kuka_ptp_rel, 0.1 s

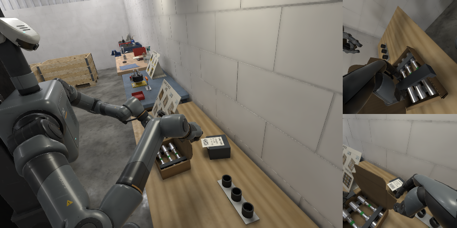R joints 18 65 -24 128 61 -55 53, 536 -154 1068, -7 47 -88, 99 15 0, 3, tips 17 32 123, 25 60 125, 6 44 75, -13 40 66. L joints 23 46 -51 131 29 -71 -18, 470 71 964, 40 27 -88, -20 96 21, 8, tips 15 -30 123, 25 -64 124, 6 -45 63, -13 -42 57. Torso joints 748. Base. Camera 273 -745 1548, 30 83 -48, 91 -40 -13

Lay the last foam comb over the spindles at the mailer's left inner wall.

R: GRIP(3.2)
L: PTP_REL {A1 -0.18, A2 0.65, A3 2.33, A4 -2.53, A5 6.65, A6 3.06, A7 -2.93}
L: GRIP(0.0)
